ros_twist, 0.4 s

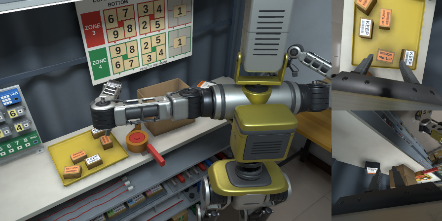R 421 -177 212, 19 55 -81, -98 17 -11, 30. L 240 590 106, -14 31 -94, 91 42 0, 73. Base. Camera -729 325 890, 81 -2 -59, -4 -100 -3

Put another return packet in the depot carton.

right_twist: {linear: {x: 0.000, y: 0.000, z: 0.000}, angular: {x: 0.00, y: 0.00, z: 0.00}}
right_gripper: {position: 0.030}
left_twist: {linear: {x: -0.001, y: 0.001, z: -0.115}, angular: {x: 0.00, y: 0.00, z: -0.02}}
left_gripper: {position: 0.082}
cmd_vel: {linear: {x: 0.000, y: 0.000}, angular: {z: 0.000}}
